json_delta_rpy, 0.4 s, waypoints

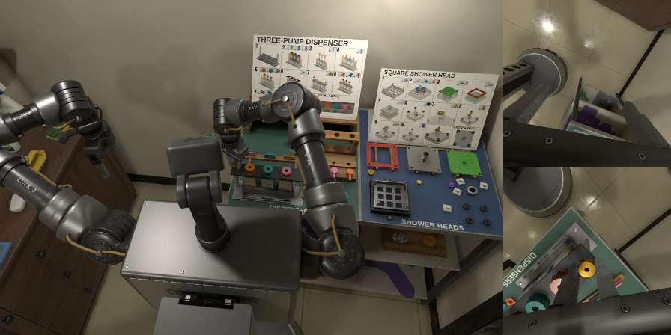R 505 55 1005, 0 1 -100, 54 84 1, 24. L 381 420 1166, 0 0 -100, 99 16 0, 110. Base. Camera -260 -150 2057, 58 11 -81, 11 -99 -6

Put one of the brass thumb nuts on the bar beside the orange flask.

{"right": {"position": {"x": 0.2, "y": 0.5, "z": -4.8}, "rotation": {"roll": 0.2, "pitch": -0.2, "yaw": -0.2}, "grip": 0.18}, "left": {"position": {"x": -0.7, "y": 0.0, "z": 0.2}, "rotation": {"roll": -0.1, "pitch": 0.0, "yaw": -0.2}}, "base": {"forward": -0.2, "left": 0.0, "turn_left": 0.0}}
